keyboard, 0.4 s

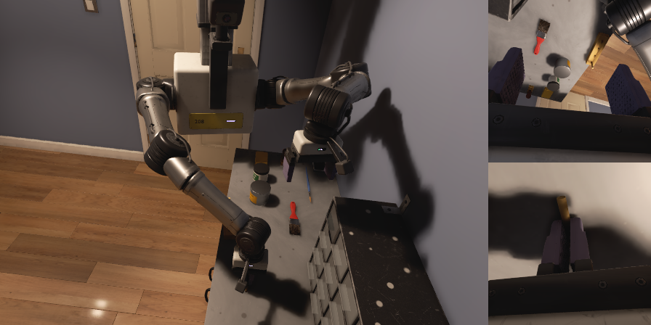R 76 804 482, 0 100 -9, -100 0 8, 7. L 190 443 542, 0 100 0, -99 0 -17, 94. Base. Camera 817, 5 62 78, 100 -8 0

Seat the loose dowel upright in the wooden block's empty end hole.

R> a2 r23 w3 i3 e2 l2 x6
